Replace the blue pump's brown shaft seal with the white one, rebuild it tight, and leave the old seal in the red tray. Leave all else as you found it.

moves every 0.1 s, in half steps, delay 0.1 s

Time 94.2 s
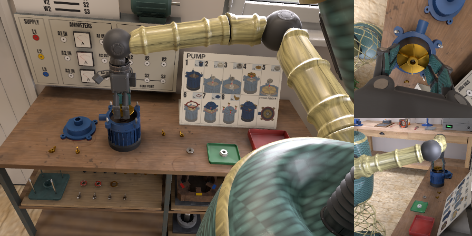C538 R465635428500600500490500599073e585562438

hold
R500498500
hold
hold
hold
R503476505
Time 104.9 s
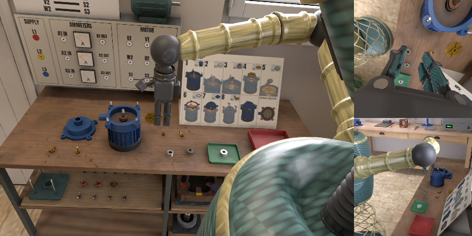C538 R498630417500600501496499600040e616556437

R393456535500494500500
R391486536501494502500
R397522534503494501500
R422546527
R455552516501498502500
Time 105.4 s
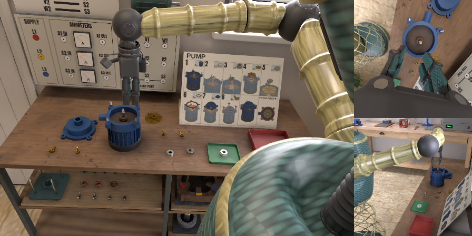C538 R471622426501600500491500600043e591555436

R485540506
hold
hold
R497500499
hold
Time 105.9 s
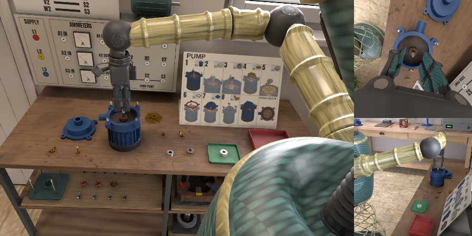C538 R465629428500600500490500599043e585559437

R500510500
R500528500
R500542500
R500550500
R500548500
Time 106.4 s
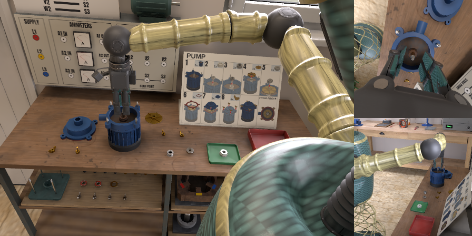C538 R465635428500600500490500599043e585561437

R499540498
R499526498
hold
R502502499
R502500499500500500460
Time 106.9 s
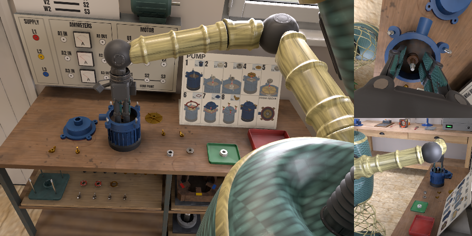C538 R465644428500600500490500599043e584565438

R500500500500500500460
R500500500500500500460
hold
R500496500
R500472500e502494499
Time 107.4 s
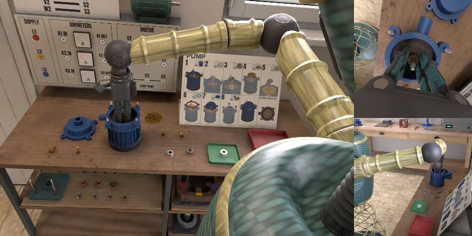C538 R465644428500600500490500599026e584565438

R499446498
R499438498
R500444500
R500466500
hold
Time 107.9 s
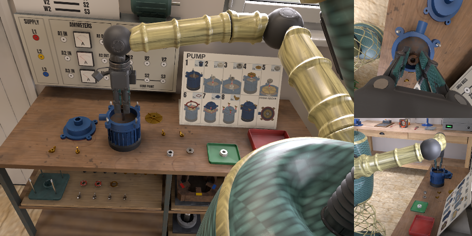C538 R465632428500600500490500599026e585560437

hold
hold
R517486500
R540474502
R573474503
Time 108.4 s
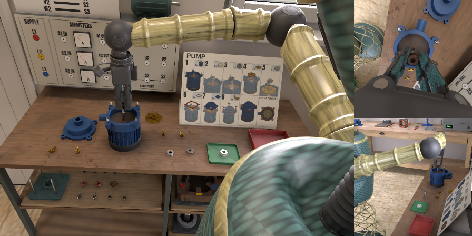C538 R468629428500600500490500599026e587559437

R600484504499502498500
R613492505e612500503
R618496506499502498500e616506500
R620504505499502498500e618508494
R620506505499502498500e619510489
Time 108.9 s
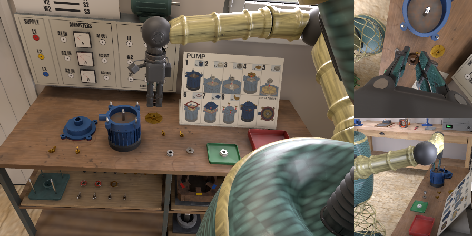C538 R496625430499600501491499600026e613557438

R618510506499502498500e618514485
R619512508499502498500e616518478
R618514506499502498500e617522473
R620516505499502498500e615526467
R618518506e615528462
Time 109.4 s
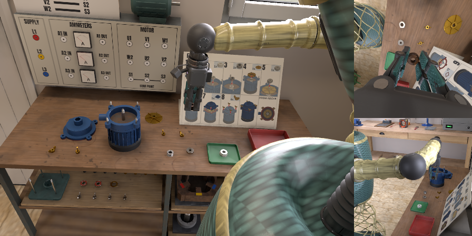C538 R528629432499600500493499600026e646562432

R618520506499502498500e613534456
R618522506e609536450
R617524504501502497500e605540445
R615526506501502497500
R615530506499502498500
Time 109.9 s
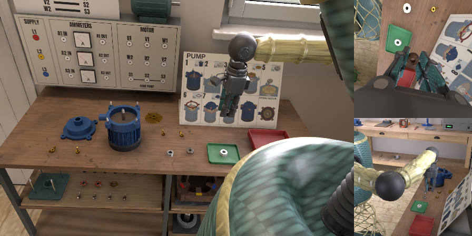C538 R561634433499600501495499600026e677571419

R615534506499502498500
R615538506
R613542505501502497500
R608548506
R598558505501502497500
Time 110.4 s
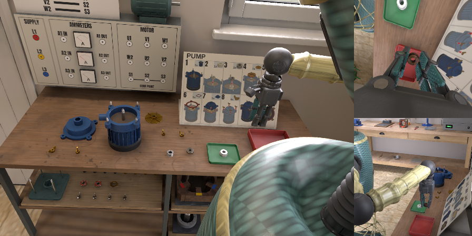C538 R592645435500600500497500600026e704584399

R583566504
R553560503500502500500
R526546502
R509524499
R502508499
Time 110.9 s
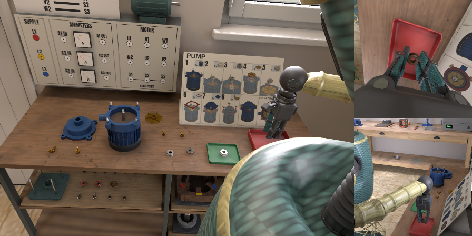C538 R607659436500600500498500600026e716595384

hold
hold
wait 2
R497498499
hold
hold
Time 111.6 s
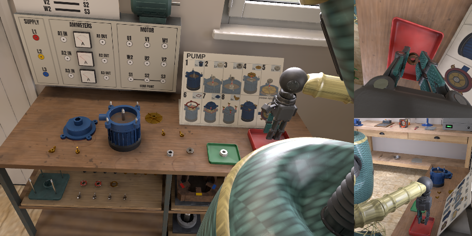C538 R607659436500600500498500600026e716595384

hold
R504518495
R509536492
R507544493
R502540499502500499500
R499526498
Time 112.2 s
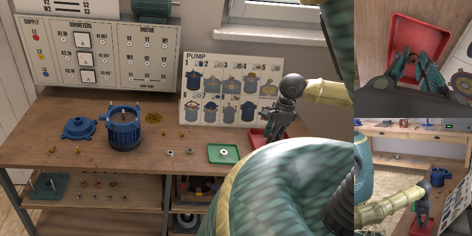C538 R609666435500600500498500600026e717596383

hold
hold
hold
R500502500500500500517
hold
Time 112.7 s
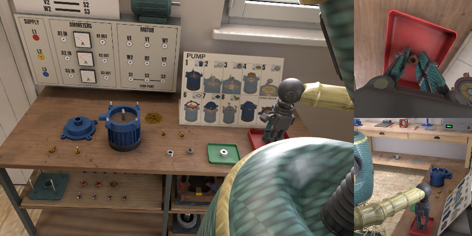C538 R608669435500600500498500600026e716597383

hold
hold
R497494499
R497474499
R494450499
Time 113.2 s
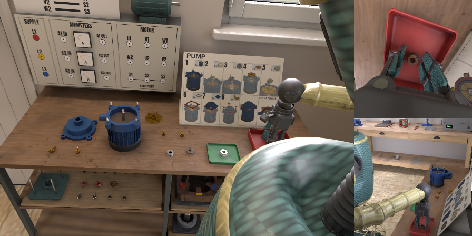C538 R608668435500600500498500600043e716597383

R477436491
R453434484
R425446476e459468557
R406462470500500500503e445466572
R399478465
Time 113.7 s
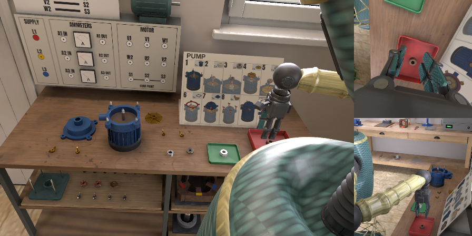C538 R596653431500600501498499600043e712591390

R396488465
R395500463498500501500
R395510463e412470580
R404524466e412480573
R417534472e417490562
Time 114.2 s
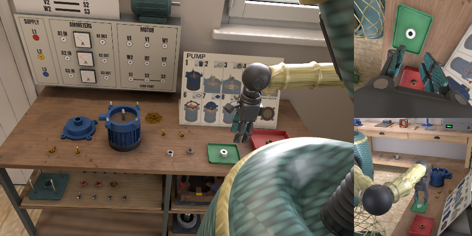C538 R569652421501600500498500600046e690581412

R444538482
R472536490
R491522497
hold
hold
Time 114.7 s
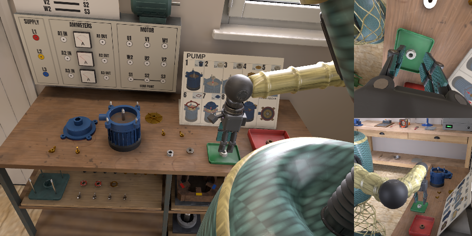C538 R558660418500600500498500600046e676580422

R499500498
hold
hold
R502500499
hold
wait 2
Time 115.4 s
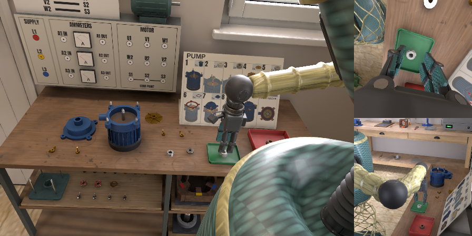C538 R558660418500600500498500600046e677580422

R504518495
R507536493
R505540494
R501532497
R499518498
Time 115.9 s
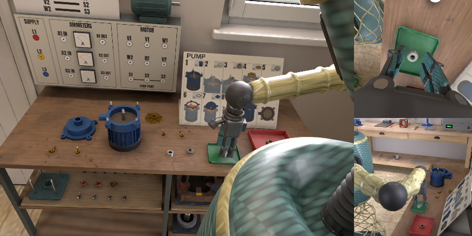C538 R560666417500600500498500600046e677583422

hold
hold
R500498500500500500460
R500498500500500500460
R499500498500500500460
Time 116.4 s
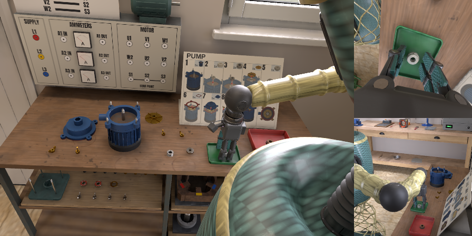C538 R560669417500600500498500600036e677583422

R499500498500500500473
hold
hold
R500488500
R500468500
R499464498e504490495
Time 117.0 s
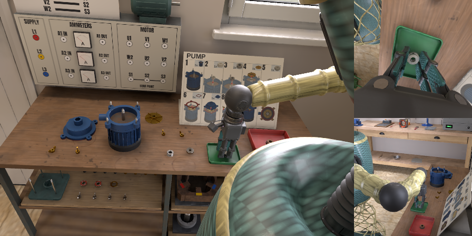C538 R560668417500600500498500600026e677583422

R499480498e499496498
Re500500500
hold
hold
R493478500
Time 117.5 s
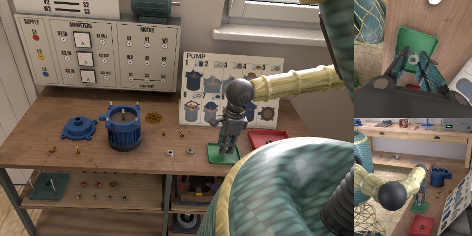C538 R560663417500600500498500600026e678582422

R484452501
R463432503
R441424506499498498500e445458526
R419426509e424454535
R406434511500496500500e410456538
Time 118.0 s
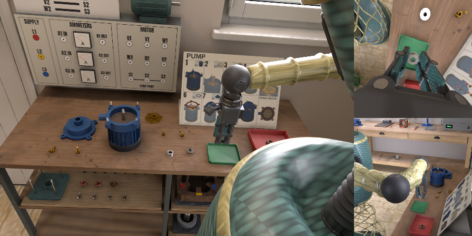C538 R552650417500600500497500600026e671574424

R399442511e401458536
R396450511e396462533
R394458512500498500500e396466528
R391462514501496502500e395472524
R390466513501496502500e394474519
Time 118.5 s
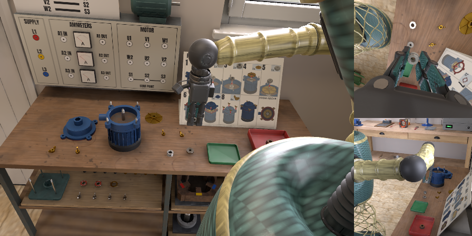C538 R525634421501600500495500600026e643563434

R390468513e392480516
R388474514501498502500e393488513
R386480515501496502500
R385484513
R387490512501498502500
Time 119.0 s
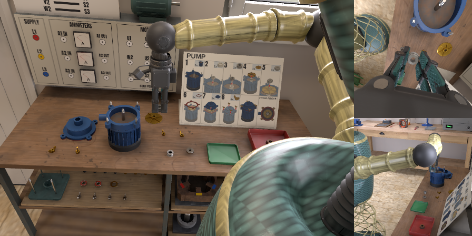C538 R494626424501600500492501600026e613558438

R393500513501498502500
R401510515501498502500
R429520510
R460526506502498503500
R486520505
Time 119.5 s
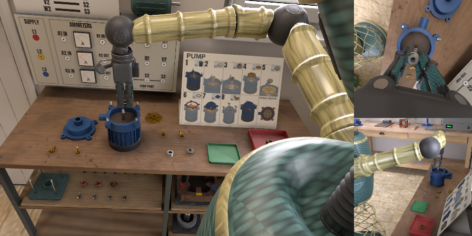C538 R467627427501600499490501600026e586558437

R499508503501500502500
hold
R500498500
R500500500
R503512501
